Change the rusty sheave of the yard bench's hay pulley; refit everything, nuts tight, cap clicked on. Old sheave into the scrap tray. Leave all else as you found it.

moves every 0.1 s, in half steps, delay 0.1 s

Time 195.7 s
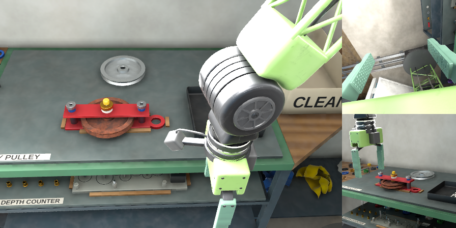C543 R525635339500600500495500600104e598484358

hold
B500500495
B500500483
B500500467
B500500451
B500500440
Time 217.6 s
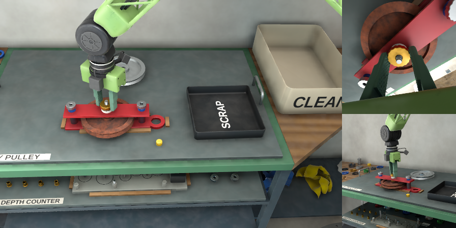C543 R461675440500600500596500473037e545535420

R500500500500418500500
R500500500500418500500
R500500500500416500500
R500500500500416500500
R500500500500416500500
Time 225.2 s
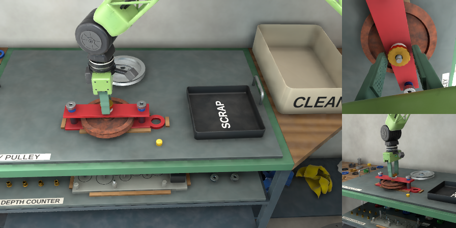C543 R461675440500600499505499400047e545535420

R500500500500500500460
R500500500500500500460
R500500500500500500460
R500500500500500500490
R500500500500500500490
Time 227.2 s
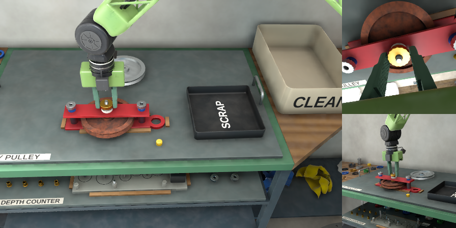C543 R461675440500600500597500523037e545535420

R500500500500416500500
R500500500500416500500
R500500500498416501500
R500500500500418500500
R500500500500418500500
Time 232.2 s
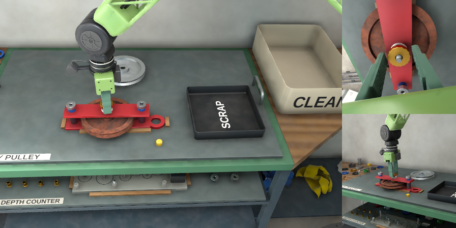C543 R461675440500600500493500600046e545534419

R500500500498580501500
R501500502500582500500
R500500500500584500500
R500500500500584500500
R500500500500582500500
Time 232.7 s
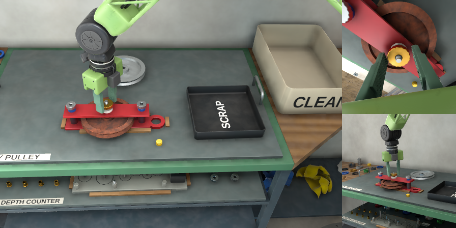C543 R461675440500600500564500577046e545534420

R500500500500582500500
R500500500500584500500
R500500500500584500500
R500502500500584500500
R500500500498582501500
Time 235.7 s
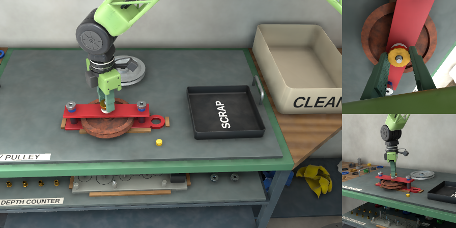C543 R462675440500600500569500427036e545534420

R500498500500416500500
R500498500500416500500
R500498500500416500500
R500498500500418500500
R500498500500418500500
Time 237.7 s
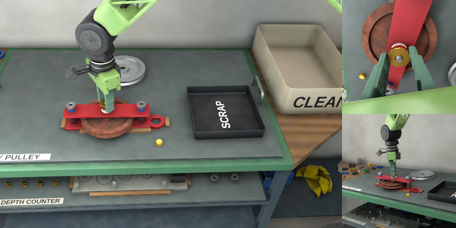C543 R461675440500600499433500574036e545534420

R501498502500416500500
R501498502500416500500
R501498502500416500500
R501498502500416500500
R501498502501416502500
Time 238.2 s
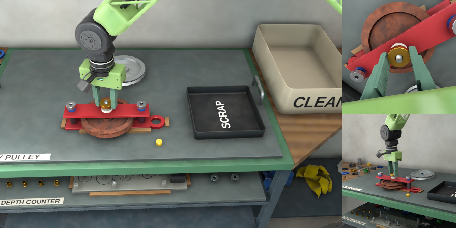C543 R461675440500600499400500505036e545534420

R501498502501416502500
R501498502500418500500
R501498502500418500500
R501498502500416500500
R500498500500420500500
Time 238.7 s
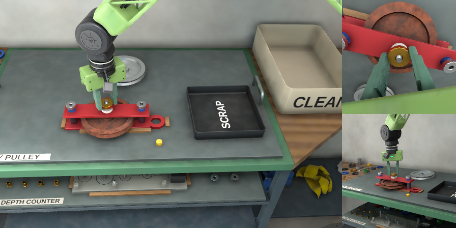C543 R462675440500600500425500434036e545534420

R500500500500448500500
R500500500500480500500
hold
hold
R500500500500500500510
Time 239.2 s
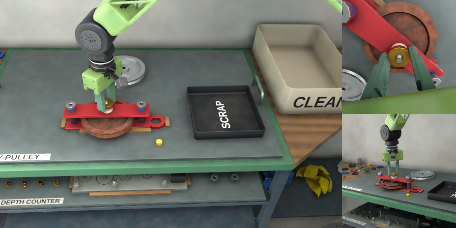C543 R462675440500600500449500414036e545534420

hold
hold
hold
R500500500500516500500
R500500500500548500500
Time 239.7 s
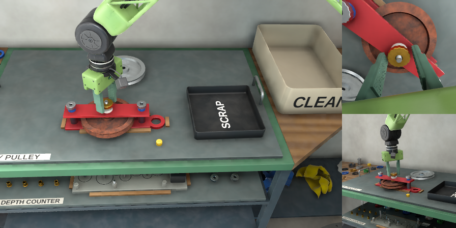C543 R462675440500600500446500416046e545534420

R501500502500574500500
R501500502500582500500
R500500500500584500500
R499500498500584500500
R500500500500584500500
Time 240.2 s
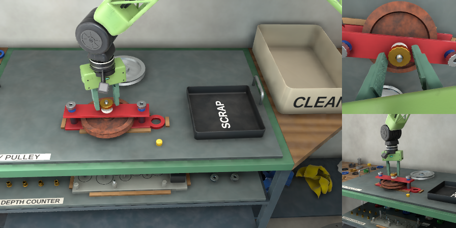C543 R462675440500600500403500475046e545534420

R500500500500582500500
R500500500500582500500
R500500500500584500500
R500500500500584500500
R500500500500584500500
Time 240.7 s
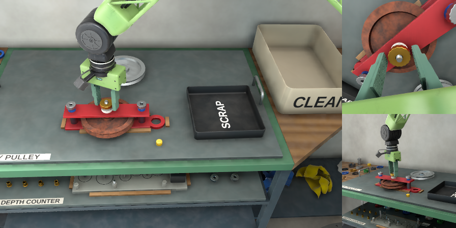C543 R462675440500600500414500550046e545534420

R500500500500582500500
R500498500500582500500
R500500500500584500500
R500500500500584500500
R500500500500582500500
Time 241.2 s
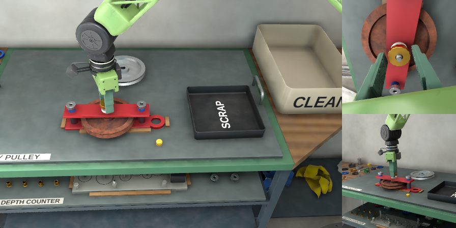C543 R462675440500600500474500597046e545534420

R500500500500580500500
R500500500500580500500
R498500501500582500500
R500500500500584500500
R500500500498584501500
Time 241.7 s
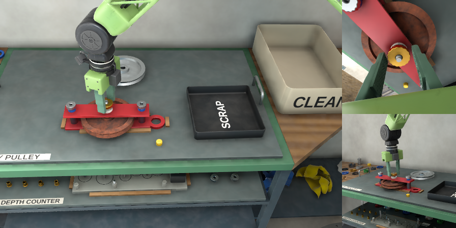C543 R462674440500600500549500587046e545534419

R500500500498582501500
R500500500500582500500
R500500500500584500500
R500500500500584500500
R500500500500584500500
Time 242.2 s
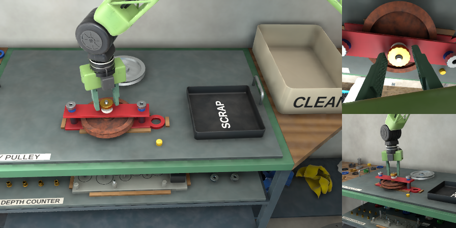C543 R462674440500600500596500528046e545534420

R500500500500582500500
R500500500500582500500
R500500500500584500500
R500500500500584500500
R500500500500584500500
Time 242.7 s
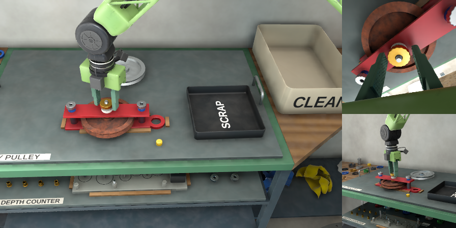C543 R461674440500600500588500452046e545534419

R500500500500582500500
R500500500500582500500
R500500500498582501500
R500500500498582501500
R500500500500580500500
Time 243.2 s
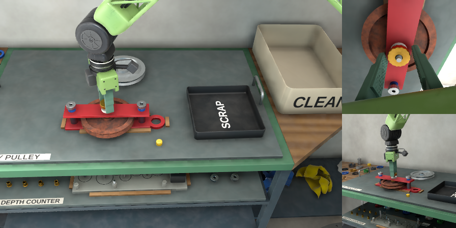C543 R461674440500600500529500404046e545534420

R500500500500554500500
hold
hold
R500500500500500500460
R500500500500500500460
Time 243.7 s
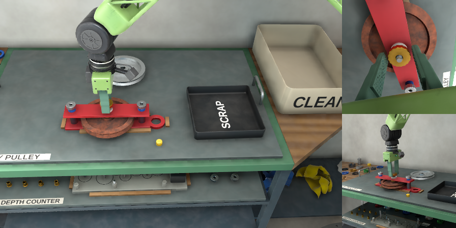C543 R461674440500600500505500400046e545534420

R500500500500500500460
R500500500500500500464
hold
hold
R500500500500498500500
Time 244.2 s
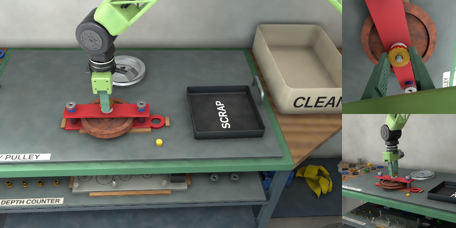C543 R461675440500600500505500400035e545534420

R500500500500472500500
R500500500500440500500
R500498500500424500500
R500498500500420500500
R500498500500418500500
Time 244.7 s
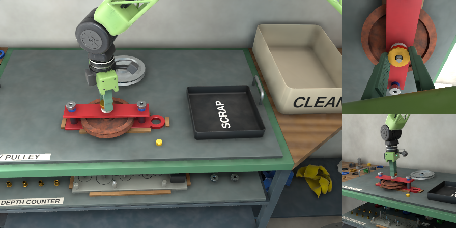C543 R461675440500600499554500416035e545534420

R500498500500418500500
R500498500500420500500
R500498500500420500500
R500498500501420502500
R500498500501420502500
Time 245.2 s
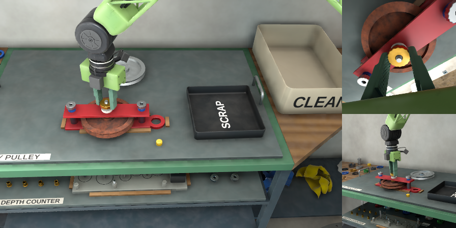C543 R461674440500600500597500476035e545534420

R500498500500418500500
R500498500500418500500
R500498500501420502500
R500498500501420502500
R500498500500418500500
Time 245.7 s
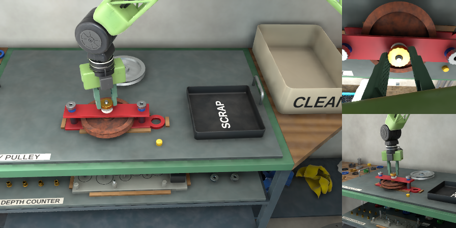C543 R461674440500600500587500549035e545534420

R500498500500418500500
R500498500501420502500
R500498500500420500500
R500498500500420500500
R500498500500420500500
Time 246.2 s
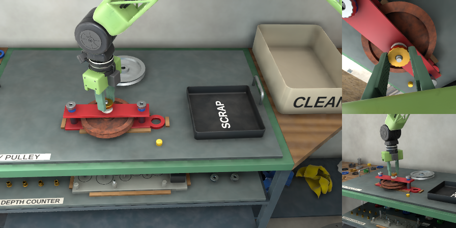C543 R461674440500600500529500596035e545534420

R500498500500418500500
R500498500498418501500
R500498500500420500500
R500498500500420500500
R500498500498420501500
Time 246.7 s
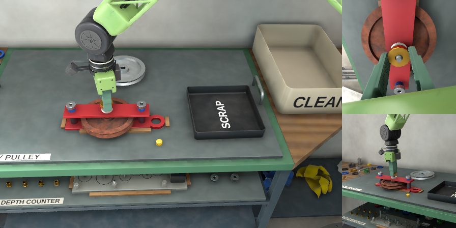C543 R461674440500600500456500590035e545534419

R500498500500418500500
R500498500500418500500
R500498500500420500500
R501498502500420500500
R500500500500420500500
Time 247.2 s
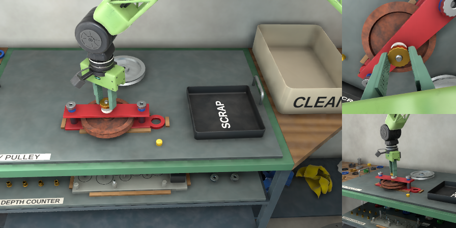C543 R461674440500600500406500534035e546534420

R500500500500420500500
R500498500500440500500
R500494500500472500500
R500494500
hold
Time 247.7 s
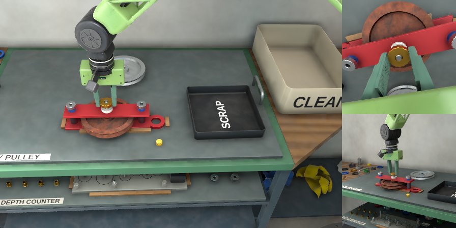C543 R461673440500600500400500492035e546534420

hold
R500496500
R500484500
R500470500500502500500
R504464503500516500500
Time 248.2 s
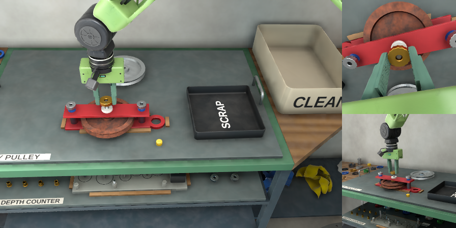C543 R461670440500600500400500493035e547532419

R507466510500534500500
R520474525500550500500
R534484538500562500500
R546496552500570500500
R551508561500576500500
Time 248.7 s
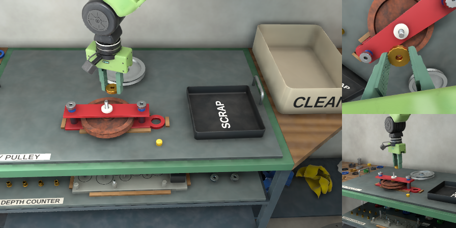C543 R468664448500600500409500541035e553526424

R552526563500578500500
R549540558500580500500
R543554550499582498500
R535566540499582498500
R524572528500580500500
